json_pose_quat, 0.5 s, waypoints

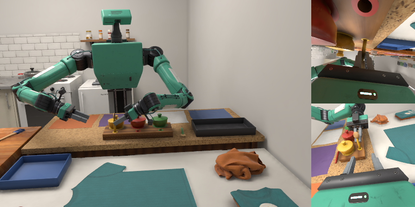R 626 -181 117, 9 90 -43, 100 -10 1, 50. L 619 -34 84, -20 -84 -50, 97 -24 1, 10. Base. Camera 1919 -21 503, -96 14 -25, 15 99 -3
{"right": {"position": [0.626, -0.181, 0.117], "rotation": [0.358, -0.624, -0.569, -0.398], "gripper": 0.050}, "left": {"position": [0.619, -0.034, 0.084], "rotation": [0.312, 0.682, 0.534, -0.392], "gripper": 0.010}, "base": [0.000, 0.000, 0.000]}

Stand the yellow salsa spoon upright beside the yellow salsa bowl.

{"right": {"position": [0.626, -0.181, 0.118], "rotation": [0.358, -0.624, -0.570, -0.398]}, "left": {"rotation": [0.314, 0.679, 0.536, -0.390], "gripper": 0.029}, "base": [0.000, 0.000, -0.001]}
